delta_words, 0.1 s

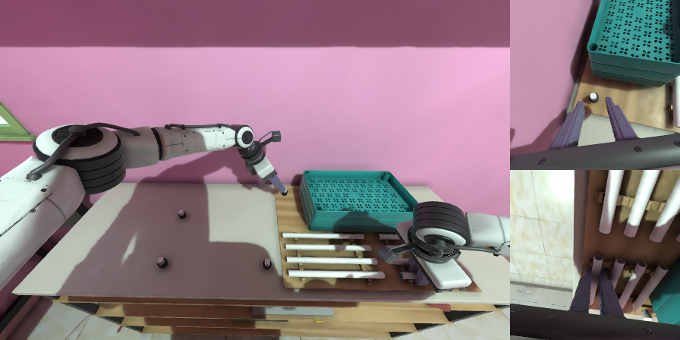R 423 492 165, 42 91 -1, 2 0 100, 13. L 87 441 452, 50 85 16, 32 -1 -95, 42. Base. Head 0 40. Camera 519, 0 64 77, 100 0 0

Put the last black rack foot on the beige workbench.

R right 0 close 13 L right 10 down 16 away 6 tipaway 1 B500500500
